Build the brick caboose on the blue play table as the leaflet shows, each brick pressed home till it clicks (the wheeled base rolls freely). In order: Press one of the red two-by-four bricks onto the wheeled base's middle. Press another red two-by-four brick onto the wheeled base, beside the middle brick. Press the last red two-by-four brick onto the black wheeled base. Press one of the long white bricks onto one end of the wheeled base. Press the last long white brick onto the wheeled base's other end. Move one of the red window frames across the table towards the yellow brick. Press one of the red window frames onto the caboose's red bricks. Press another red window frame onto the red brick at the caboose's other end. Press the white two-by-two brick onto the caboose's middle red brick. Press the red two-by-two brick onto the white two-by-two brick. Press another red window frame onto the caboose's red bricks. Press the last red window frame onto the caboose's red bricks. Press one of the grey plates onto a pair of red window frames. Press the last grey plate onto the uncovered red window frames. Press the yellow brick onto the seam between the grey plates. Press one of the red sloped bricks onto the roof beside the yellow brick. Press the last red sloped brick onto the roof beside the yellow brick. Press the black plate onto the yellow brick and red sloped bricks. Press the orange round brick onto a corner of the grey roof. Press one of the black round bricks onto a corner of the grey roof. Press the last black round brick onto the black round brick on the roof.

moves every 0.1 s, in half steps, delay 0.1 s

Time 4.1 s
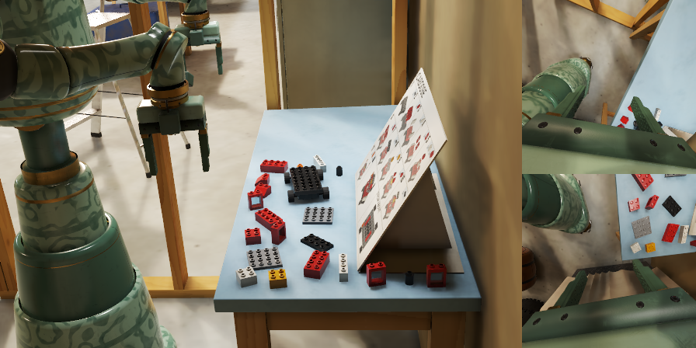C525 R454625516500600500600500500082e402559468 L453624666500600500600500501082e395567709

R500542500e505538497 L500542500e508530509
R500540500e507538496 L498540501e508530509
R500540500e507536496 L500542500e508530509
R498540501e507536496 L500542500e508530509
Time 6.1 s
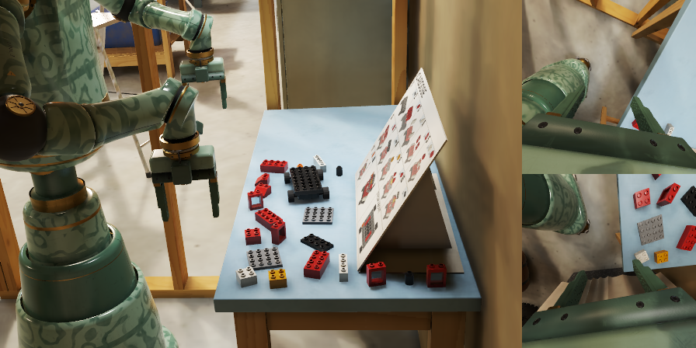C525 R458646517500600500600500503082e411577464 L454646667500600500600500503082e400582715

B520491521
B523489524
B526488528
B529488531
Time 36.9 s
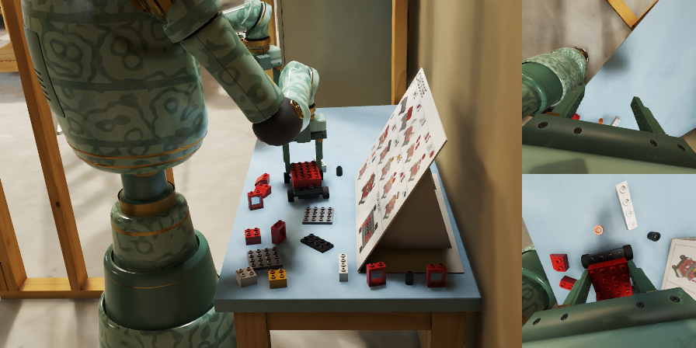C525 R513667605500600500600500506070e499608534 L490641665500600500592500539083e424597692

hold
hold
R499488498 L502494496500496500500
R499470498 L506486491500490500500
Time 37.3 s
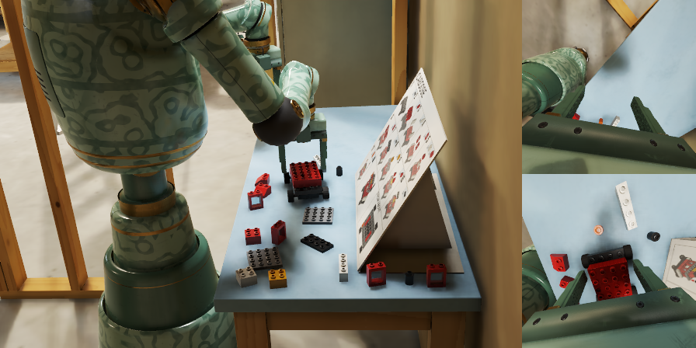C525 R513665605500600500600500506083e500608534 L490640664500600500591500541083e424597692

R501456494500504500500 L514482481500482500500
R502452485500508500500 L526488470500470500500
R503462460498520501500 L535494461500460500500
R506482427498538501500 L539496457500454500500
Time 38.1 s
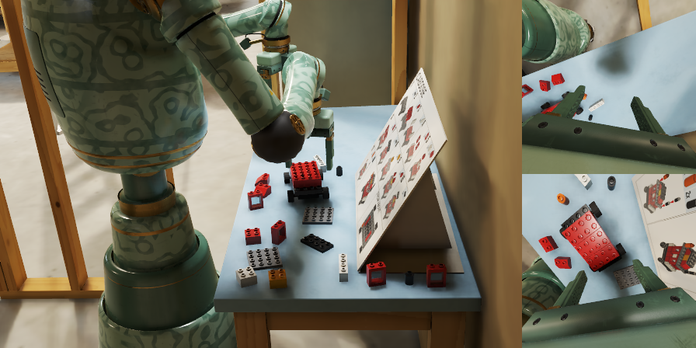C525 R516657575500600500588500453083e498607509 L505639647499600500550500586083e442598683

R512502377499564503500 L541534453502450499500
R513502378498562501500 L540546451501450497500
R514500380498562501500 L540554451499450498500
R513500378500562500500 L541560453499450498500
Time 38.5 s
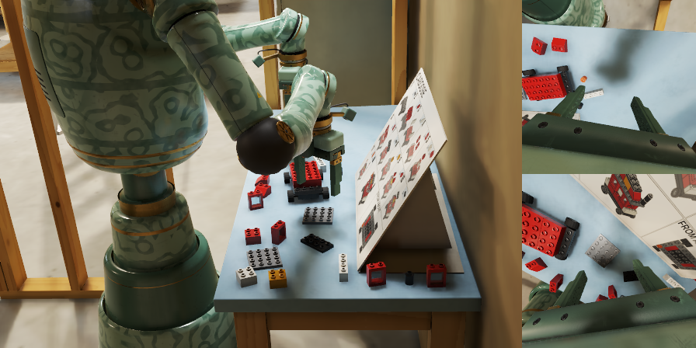C525 R519657552500600500562500421083e492599485 L513648638499600500520500598083e450601671

R511504379500560500500e466442408 L538560455501452497500
R513508378498562501500e466436417 L534560457501454497500
R512520381498562501500e468434430 L528558466501464497500
R513538383499560498500e467442445 L521552477501476497500
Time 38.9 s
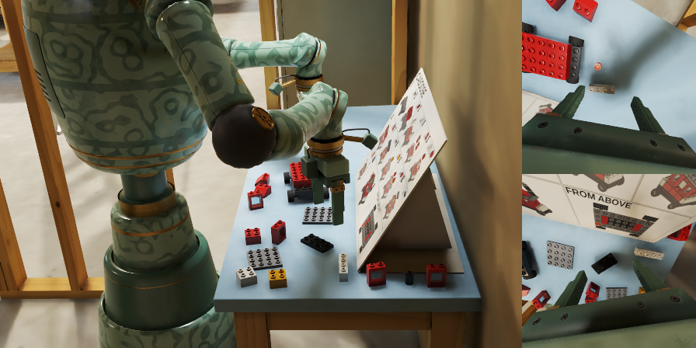C525 R521659527500600500520500402083e485585467 L521661629499600500487499599083e455603659

R511548398499552498500 L511542488499486498500
R508540426500538500500 L504528495499494498500
R507524458500520500500 L500514500
R501510483497508499500
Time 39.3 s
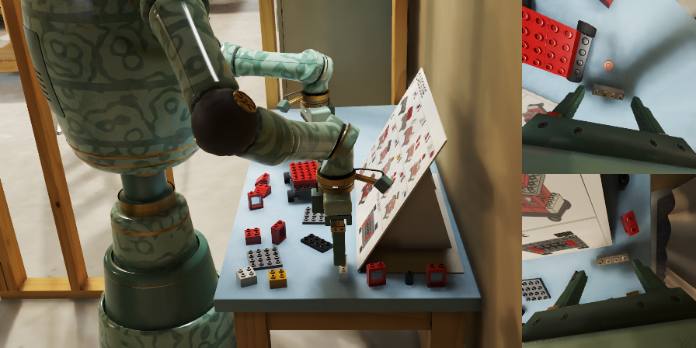C525 R523667510500600500491500400083e481579462 L522667627499600500480500598083e456603655

hold
R498500501500500500500 L500500500
hold
hold
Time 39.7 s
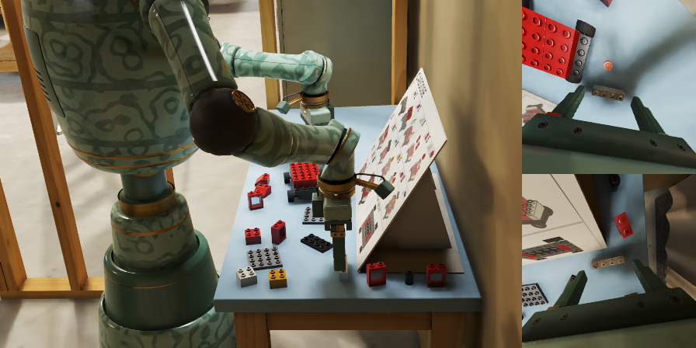C525 R523667510500600500490500400083e481580462 L522667627500600500481500598083e456603655

L501508502
L501518502
L503526501
L503530501
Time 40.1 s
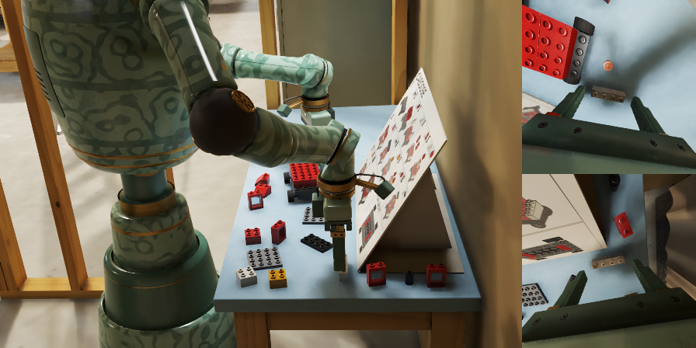C525 R523667510500600500490500400083e481580462 L523671628500600500481500598083e457603654

L500524500
L497516499
L498508501
L500504500
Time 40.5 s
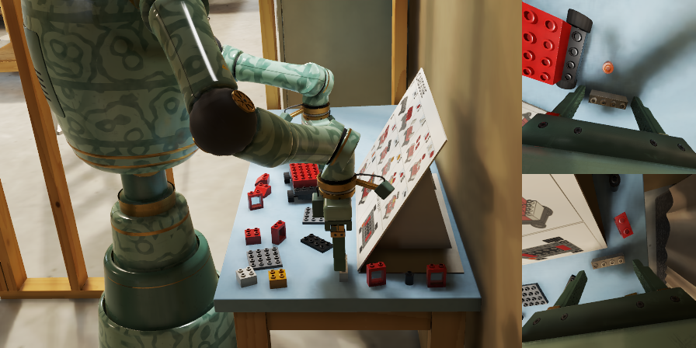C525 R523667510500600500490500400083e481580462 L523675628500600500480500598083e457603653

hold
hold
L500498500500500500460
L498498501500500500460
L500500500500500500460
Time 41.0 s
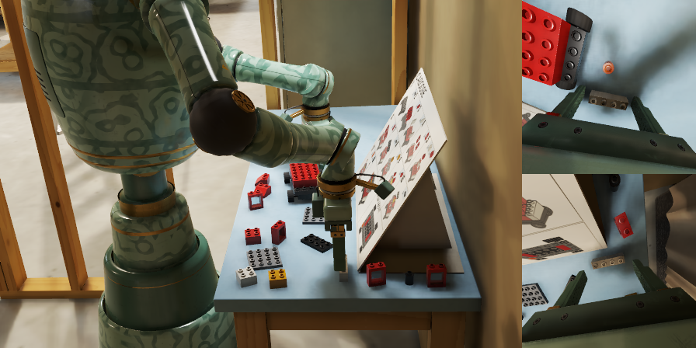C525 R523667510500600500490500400083e481580462 L523675628500600500481500598069e457603653

L500500500500500500490
L500500500500500500490
L498500501500500500490
hold
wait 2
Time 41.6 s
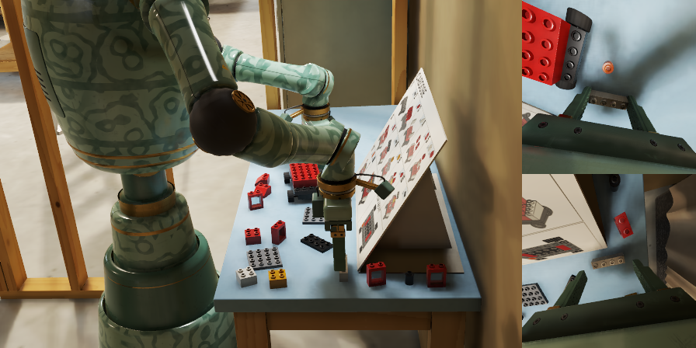C525 R523667510500600500490500400083e481580462 L523675628500600500481500598063e457603653

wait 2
L500482500
L499462498500504500500
L497442495500516500500
L493436493500532500500
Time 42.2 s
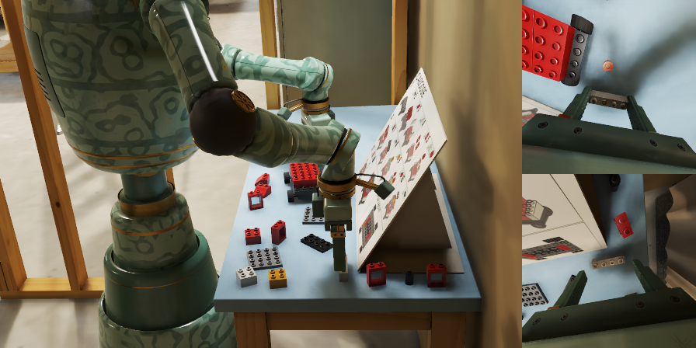C525 R523667510500600500490500400083e481580462 L522666627500600500489500599063e456603655

L490452488501548502500
L488476484501560502500
L487492482498566501500
L485498484498568501500
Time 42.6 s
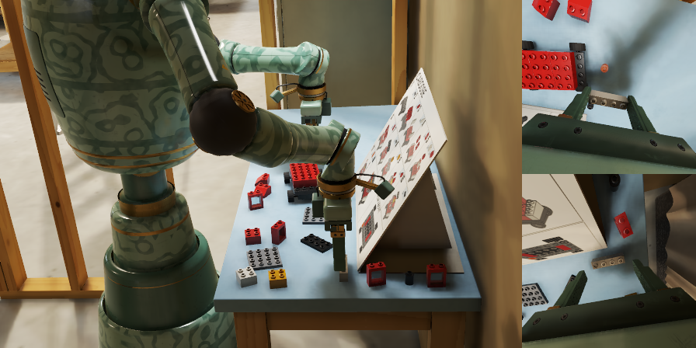C525 R523668510500600500490500400083e481580462 L520661624500600500527500596063e456603658

L485500484500566500500
L485500484500566500500
L487498482500566500500
L487498482500566500500
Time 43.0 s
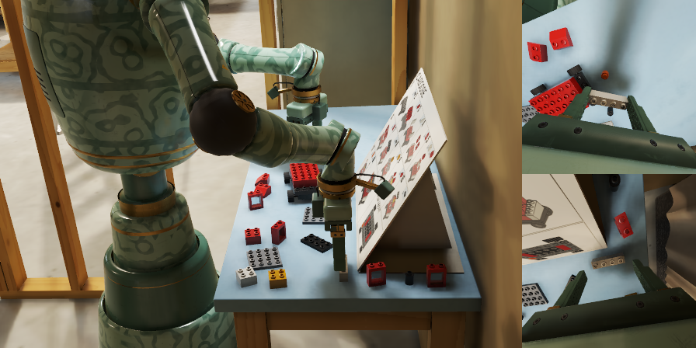C525 R523667510500600500490500400083e481580462 L517661621500600500570500572063e456602659

L485500484501566502500
L485500484501566502500
L485500484498564501500
L486500485498560501500
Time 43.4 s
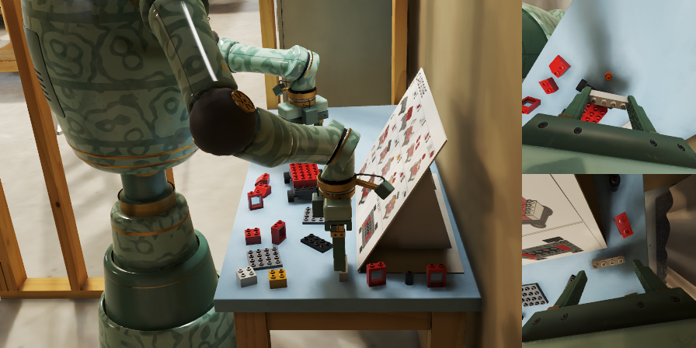C525 R523667510500600500490500400083e481580462 L514661617500600500595500530063e456602660

L490506488500548500500
L494512490500530500500
L496514490500514500500
L498512489
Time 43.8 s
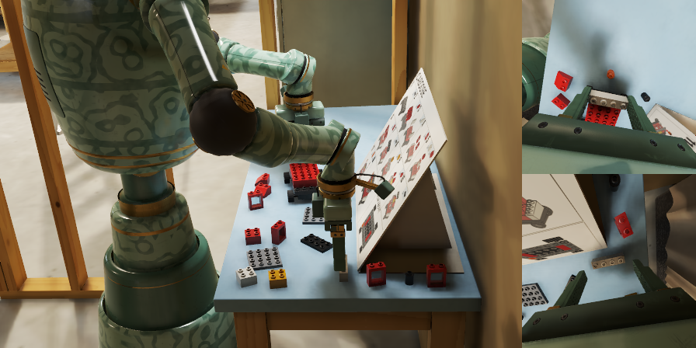C525 R523667510500600500490500400083e481580462 L512664615500600500600500505063e456602660

hold
L499502498
hold
hold
L499500498499502498500
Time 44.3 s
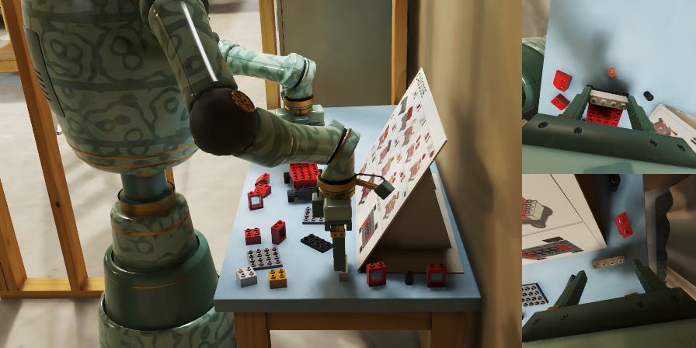C525 R523667510500600500490500400083e481580462 L512665614500600500600500505063e456602659

hold
L498502497499500498500
L498504494
L498504494
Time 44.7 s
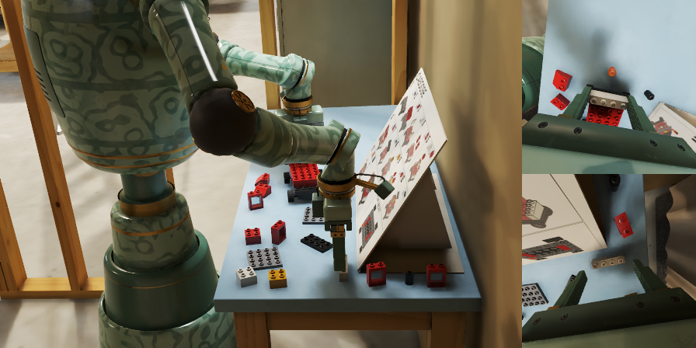C525 R523667510500600500490500400083e481580462 L512665613501600499600499505063e456603659

L500504496
L501504497
L502504499
hold
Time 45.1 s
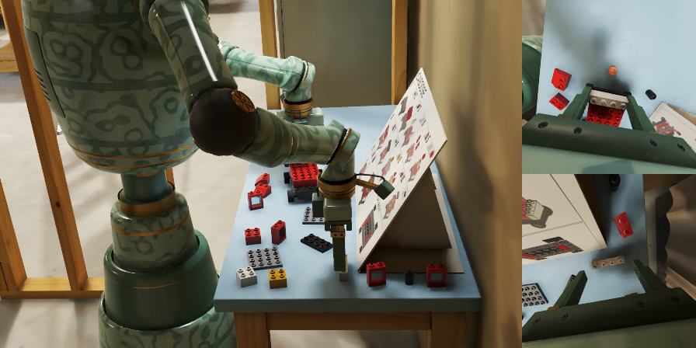C525 R523667510500600500490500400083e481580462 L512666612501600499600499505063e456603658

L502502499
L500504500
hold
hold
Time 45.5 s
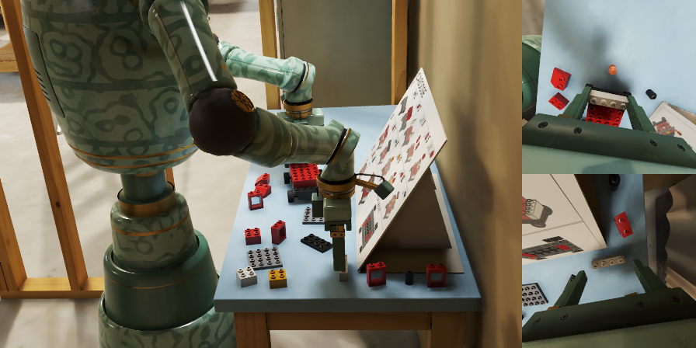C525 R523667510500600500490500400083e481580462 L512666612501600499600499505063e456603658

L499510503
L499518503
L498518501
L499514503
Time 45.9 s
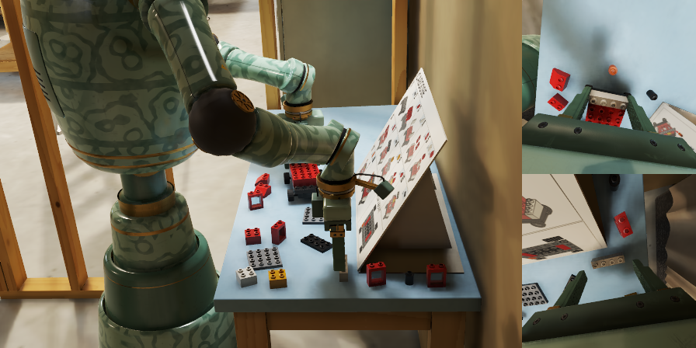C525 R523667510500600500490500400083e481580462 L512667612501600499600499505063e456603658

L499510503
L498504504
L499504503
hold
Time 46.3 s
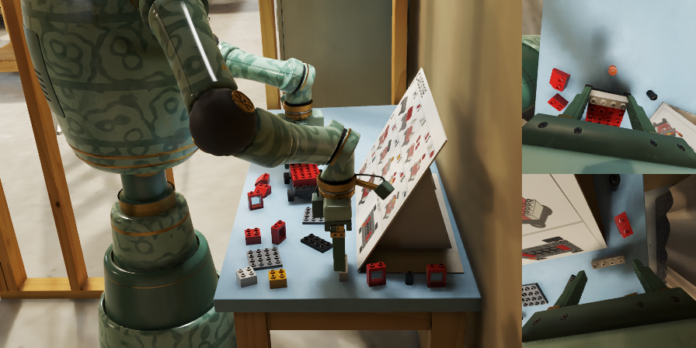C525 R523668510500600500490500400083e481580462 L512667612501600499600499505063e456603658

hold
hold
hold
R502508499
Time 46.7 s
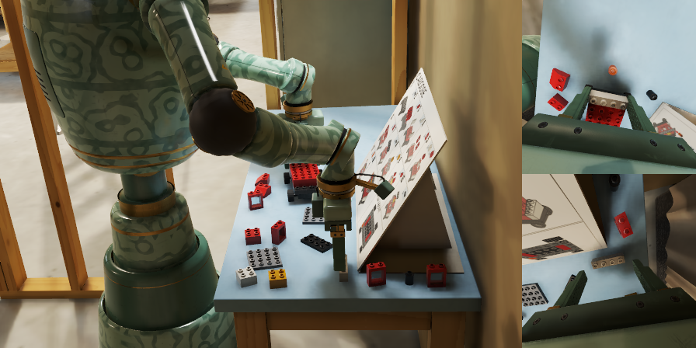C525 R523667510500600500490500400083e481580462 L512667612501600499600499505063e456603658

R502518499
R501526502
R500530500
R500524500
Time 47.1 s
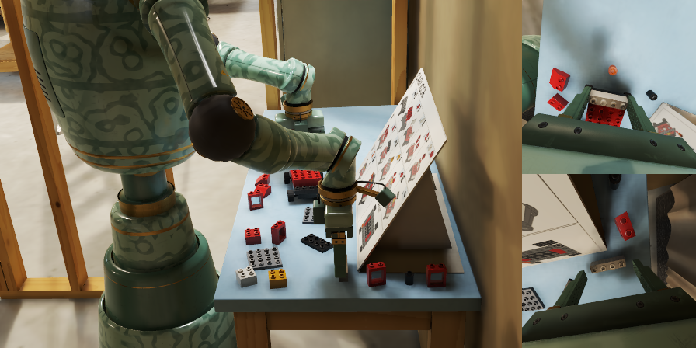C525 R523673510500600500490500400083e480584464 L512667612501600499600499505063e456603658

R500516500
R500508500
R500504500
hold
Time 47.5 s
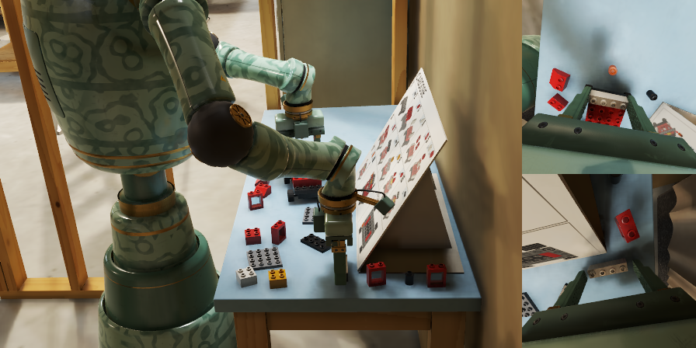C525 R523675510500600500490500400083e479585465 L512667612501600499600499505063e456603658

hold
R500498500500498500460 L498504501500500500520
R500498500500498500460
R500500500500500500460
